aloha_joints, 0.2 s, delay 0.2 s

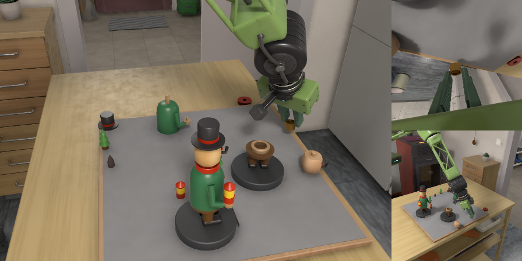R joints 8 62 77 39 20 119, 1128 -97 870, 45 15 -88, -32 95 0, 22. Torso joints 736. Camera 576 -571 1319, 44 70 -56, 85 -53 0
[0.138, 1.082, 1.341, 0.676, 0.342, 2.075, 0.21, 0.736]

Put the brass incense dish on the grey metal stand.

[0.199, 0.969, 1.519, 0.872, 0.394, 1.703, 0.17, 0.736]
